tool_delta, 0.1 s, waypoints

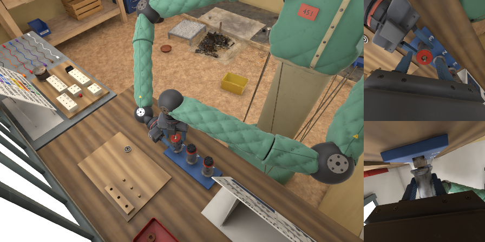R -63 818 502, 71 26 -65, 68 0 74, 37. L -63 755 502, 0 100 0, 98 0 -19, 59. Base. Camera 888, -4 79 61, 100 5 0

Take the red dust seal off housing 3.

R500501500500501500490 L501500500500500499460 B500500500
